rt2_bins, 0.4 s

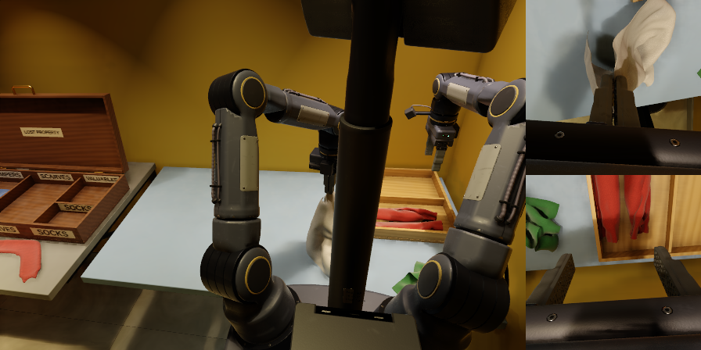R 570 -273 1077, 0 0 -100, 100 1 0, 80. L 459 25 1029, 0 0 -100, -29 -96 0, 2. Base. Camera -359 37 1634, 81 18 -56, 18 -98 -7

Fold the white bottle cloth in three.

0 128 128 128 128 128 128 69 126 138 171 125 120 102 255 128 128 128
